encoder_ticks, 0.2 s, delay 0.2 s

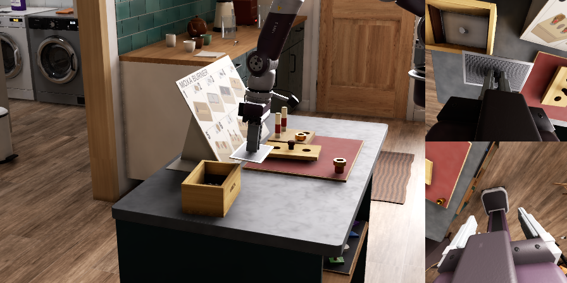R joints -23 12 19 120 0 30 23, 344 -66 1139, 0 0 -100, 0 -100 0, 94. L joints 44 50 16 92 -9 17 12, 368 498 982, 3 9 -100, 74 -67 -4, 13. Torso joints 884. Base. Camera -934 1178 1495, 87 -38 -32, -40 -92 -1
1784,2181,2266,3408,2049,2385,2311,94,2545,2617,2229,3094,1948,2246,2187,13,884,0,0,2048

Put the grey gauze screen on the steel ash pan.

1784,2181,2266,3407,2048,2386,2312,94,2651,2688,2175,2971,1962,2330,2084,0,884,0,0,2048
